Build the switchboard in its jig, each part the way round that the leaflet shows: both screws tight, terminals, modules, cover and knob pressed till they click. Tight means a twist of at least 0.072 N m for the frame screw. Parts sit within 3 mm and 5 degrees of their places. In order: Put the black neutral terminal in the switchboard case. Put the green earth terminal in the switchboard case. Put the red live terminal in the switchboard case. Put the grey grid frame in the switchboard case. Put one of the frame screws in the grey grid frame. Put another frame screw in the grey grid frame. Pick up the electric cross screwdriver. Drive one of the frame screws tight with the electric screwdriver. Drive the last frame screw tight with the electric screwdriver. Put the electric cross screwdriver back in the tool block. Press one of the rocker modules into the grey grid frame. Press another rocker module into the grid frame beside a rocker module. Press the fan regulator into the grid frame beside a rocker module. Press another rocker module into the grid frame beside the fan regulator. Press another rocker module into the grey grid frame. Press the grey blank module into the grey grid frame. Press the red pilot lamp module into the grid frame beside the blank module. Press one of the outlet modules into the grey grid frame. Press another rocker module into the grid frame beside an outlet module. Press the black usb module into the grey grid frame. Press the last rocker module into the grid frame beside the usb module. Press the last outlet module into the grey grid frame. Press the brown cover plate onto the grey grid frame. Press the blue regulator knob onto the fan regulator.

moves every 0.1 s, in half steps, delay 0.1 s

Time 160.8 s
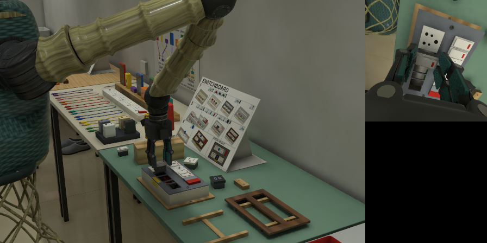C519 R478675647500600500589500545044e520530576

R500510500
R500510500
R499510501
R499510501
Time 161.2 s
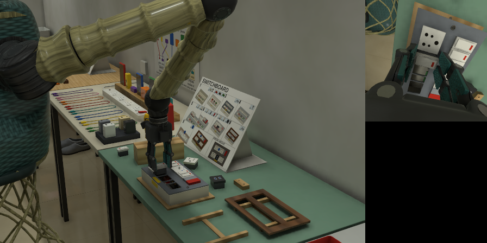C519 R478677647500600500589500545044e521532578

R500510500
R500512500
R499512501
R499508501
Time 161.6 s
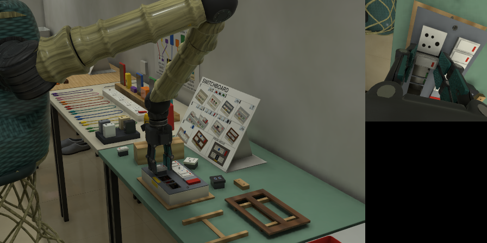C519 R478680647500600500589500545044e521533579

hold
hold
hold
R499502501500500500510
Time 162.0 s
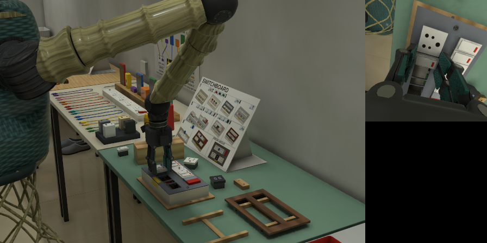C519 R478680647501600500589500545044e521534579

R499502501500500500508
hold
hold
R500492500e502500487
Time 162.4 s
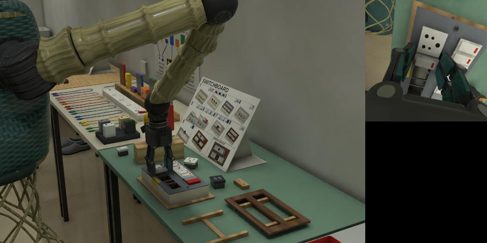C519 R478681647500600500589500545052e521534580

R500482500e497492486
R504482493
R509488480499500501500
R507494479
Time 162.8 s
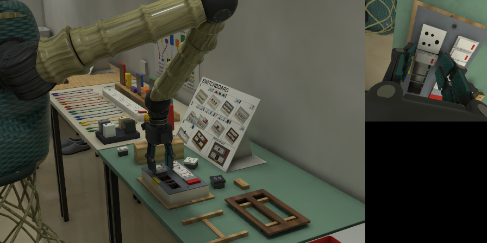C519 R479677645500600500589500545052e521532575

R504498490
hold
hold
R499498501500500500460
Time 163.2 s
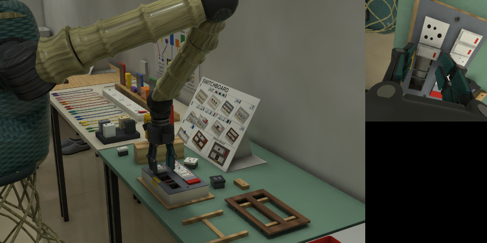C519 R479677644500600499589500545052e521532574

R499498499500500500460
R499500499500500500460
R500500500500500500464
hold
